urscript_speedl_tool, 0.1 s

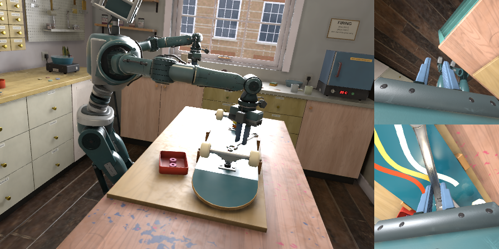R 235 368 950, 0 100 1, 77 1 -64, 18. L 67 259 1834, -1 100 0, 27 0 -96, 26. Base. Camera 492, 3 32 95, 100 -10 0

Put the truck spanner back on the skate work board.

speedl(in_tool([-0.002, -0.001, -0.018, 0.00, 0.00, 0.00]), a=5) # right
rq_move(255) # right
speedl(in_tool([0.000, 0.000, 0.000, 0.00, 0.00, 0.00]), a=5) # left
rq_move(195) # left
set_base([0.000, 0.000, 0.00])
